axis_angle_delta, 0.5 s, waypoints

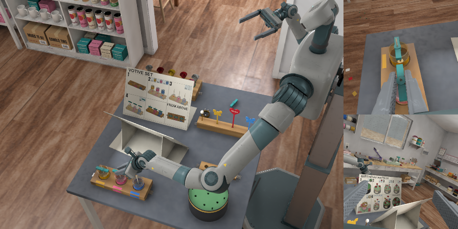R 440 -243 513, 53 84 -8, 84 -51 18, 128. L 733 621 116, 69 13 -71, 19 -98 0, 17. Base. Camera -85 1278 1634, 38 -55 -75, -86 -51 -6

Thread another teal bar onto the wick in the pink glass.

right position: 0.0 0.0 0.0; rotation: 0.37 -0.93 0.02 0.1
left position: -0.1 0.0 -1.9; gripper: 0.0
base: 0.0 0.0 0.0
